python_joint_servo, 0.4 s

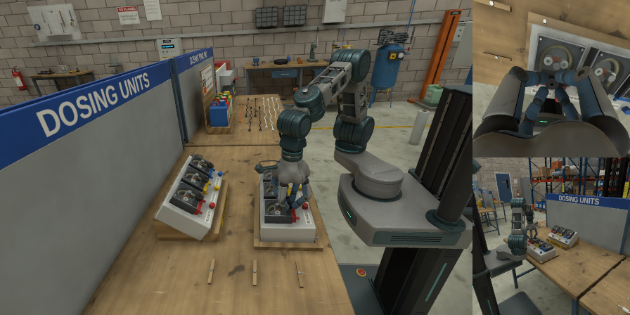R joints 73 -118 18 103 0 59 167, 377 113 129, 0 1 -100, -53 -85 -1, 24, tips 0 -20 156, 22 0 158, 0 23 157, -21 0 156. Torso joints 577. Base. Camera 473 723 612, 9 -88 -46, -100 -8 -5
arm.servo_j([1.269, -2.058, 0.313, 1.798, -0.003, 1.023, 2.917])
arm.gripper.move(0.024)
arm.move_thumb(0.000, -0.020, 0.156)
arm.move_index(0.022, 0.000, 0.158)
arm.move_middle(0.000, 0.023, 0.157)
arm.move_ring(-0.021, 0.000, 0.156)
torso.move(0.577)
base.move(0.000, 0.000, 0.000)

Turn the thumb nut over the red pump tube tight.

arm.servo_j([1.264, -2.054, 0.295, 1.790, -0.003, 1.049, 2.920])
arm.gripper.move(0.050)
arm.move_thumb(0.000, -0.039, 0.157)
arm.move_index(0.041, 0.000, 0.158)
arm.move_middle(0.000, 0.041, 0.157)
arm.move_ring(-0.040, 0.000, 0.157)
